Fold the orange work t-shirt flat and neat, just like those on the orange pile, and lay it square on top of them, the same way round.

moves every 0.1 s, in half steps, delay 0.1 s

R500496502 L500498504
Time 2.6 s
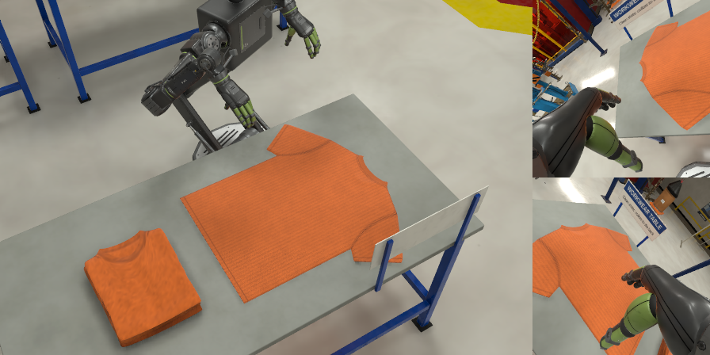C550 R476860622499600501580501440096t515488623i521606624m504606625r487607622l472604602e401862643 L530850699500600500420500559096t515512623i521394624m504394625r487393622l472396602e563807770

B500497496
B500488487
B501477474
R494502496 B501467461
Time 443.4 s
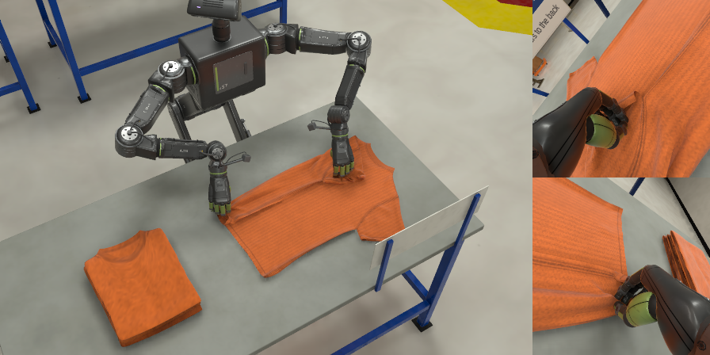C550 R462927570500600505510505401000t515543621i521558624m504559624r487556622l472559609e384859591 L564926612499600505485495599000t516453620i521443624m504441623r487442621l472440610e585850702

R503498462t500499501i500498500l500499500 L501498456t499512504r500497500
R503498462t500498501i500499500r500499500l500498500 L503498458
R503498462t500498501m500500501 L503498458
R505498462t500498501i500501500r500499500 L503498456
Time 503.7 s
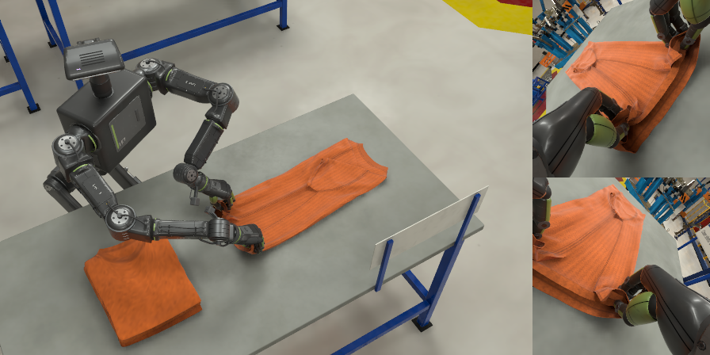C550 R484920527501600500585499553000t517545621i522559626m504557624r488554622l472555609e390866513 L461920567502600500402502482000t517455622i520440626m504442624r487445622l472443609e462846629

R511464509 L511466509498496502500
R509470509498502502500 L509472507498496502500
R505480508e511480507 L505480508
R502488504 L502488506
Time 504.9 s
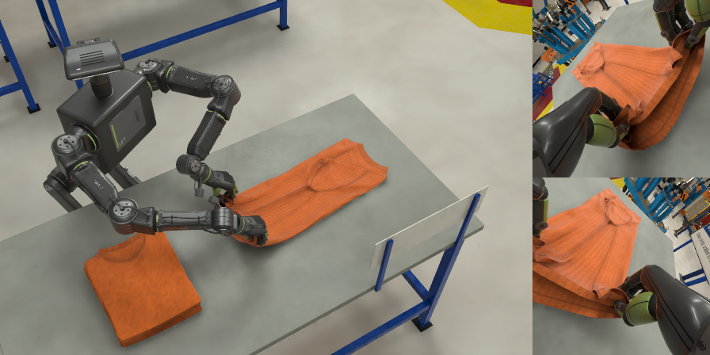C550 R487912528500600500586500552000t517545621i522559626m504557624r488554622l472555609e392861515 L463912569500600500402500479000t517455622i521440626m504442624r487446622l472444609e463842632

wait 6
R498494502 L500494502500498500500
R500488504 L500488504
R502478506 L502478506500496500500
R505470508500502500500 L505470508500494500500
R509462509 L507462510500494500500
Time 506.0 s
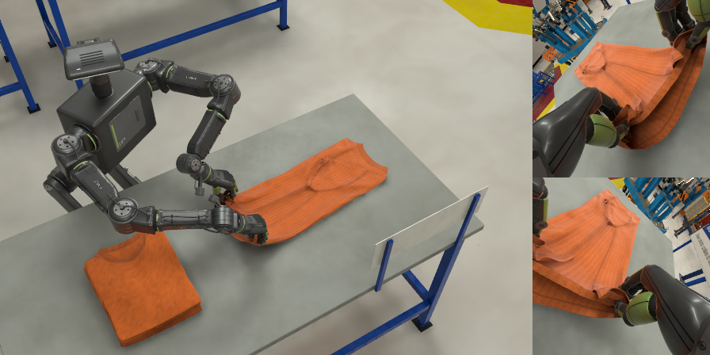C550 R487910528500600500586500552000t517545621i522559626m504557624r488554622l472555609e393860515 L463910569500600500403500477000t517455622i521440626m504442624r487446622l472444609e463841632

R511458511500502500500 L509458513500494500500
R513456513500504500500 L511458515500494500500
R515458515 L513458515500492500500
R517456515500502500500 L515458517500492500500
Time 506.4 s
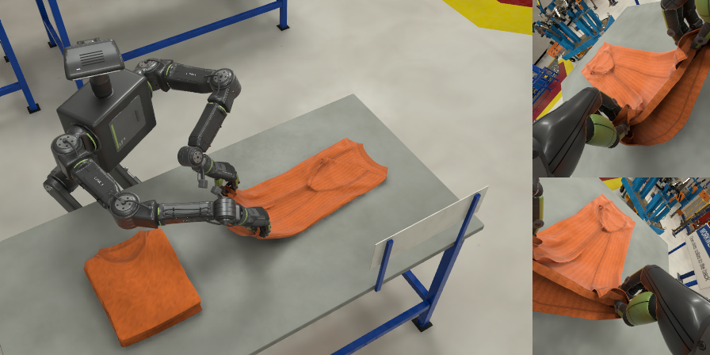C550 R490902530500600500587500550000t517545621i522559626m504557624r488554622l472555609e395856517 L465902571500600500404500473000t517455622i521440626m504442624r487446622l472444609e463836635

R517458517500502500500 L515458517500492500500
R517460517500502500500 L513462515500494500500
R515468515500502500500 L513468513500496500500e497474512
R509476509 L509476511500496500500e495474508
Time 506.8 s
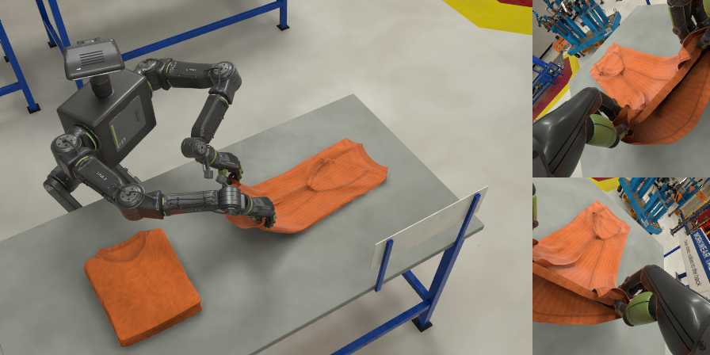C550 R494893533500600500587500548000t517545621i522559626m504557624r488554622l472555609e400851522 L469893574500600500406500467000t517455622i521440626m504442624r487446622l472444609e464832639

R504484506498502498500 L505484508e494480502
R502492504 L500492504
R498496502500500500500
hold
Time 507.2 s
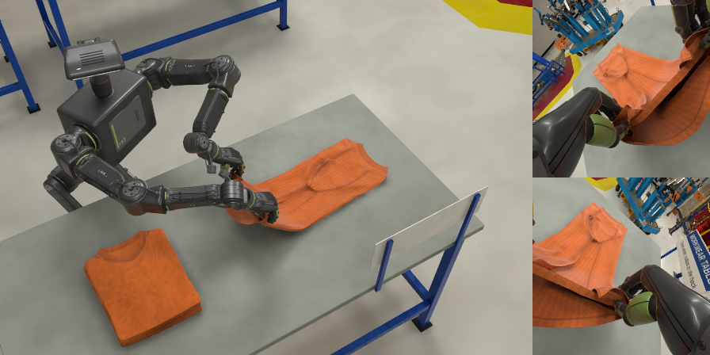C550 R496890534500600500588500547000t517545621i522559626m504557624r488554622l472555609e401849524 L470890576500600500406500466000t517455622i521440626m504442624r487446622l472444609e463827640

hold
R498498502
hold
L498498500
hold
L498498500
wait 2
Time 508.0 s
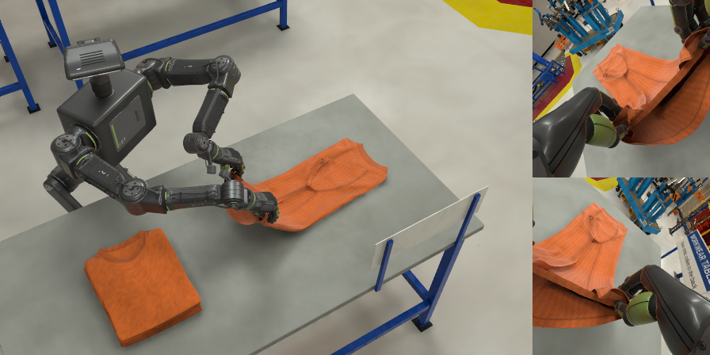C550 R496890535500600500588500548000t517545621i522559626m504557624r488554622l472555609e401849524 L470890576500600500406500466000t517455622i521440626m504442624r487446622l472444609e463827640

hold
B502503500
B507513500
B514526500
B520538500
